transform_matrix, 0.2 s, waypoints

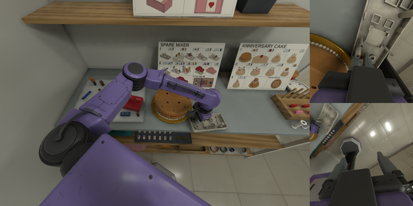R 341 -319 375, 0 0 -100, 0 -100 0, 94. L 488 -18 29, 0 1 -100, -71 -70 0, 16. Base. Head 31 55. Camera 112 37 623, 49 29 -82, 52 -86 0
right matrix: 1.000 0.000 0.000 0.341 0.000 -1.000 0.000 -0.319 0.000 0.000 -1.000 0.375; gripper: 0.094
left matrix: 0.704 -0.710 -0.002 0.488 -0.710 -0.704 0.007 -0.018 -0.006 -0.003 -1.000 0.029; gripper: 0.016
base: 0.000 0.000 0.000
head: 0.541 0.962

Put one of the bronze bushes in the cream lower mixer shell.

right matrix: 1.000 -0.001 0.000 0.341 -0.001 -1.000 0.000 -0.319 0.000 0.000 -1.000 0.375
left matrix: 0.705 -0.710 -0.002 0.488 -0.710 -0.705 0.007 -0.018 -0.007 -0.003 -1.000 0.029; gripper: 0.031
head: 0.539 0.962
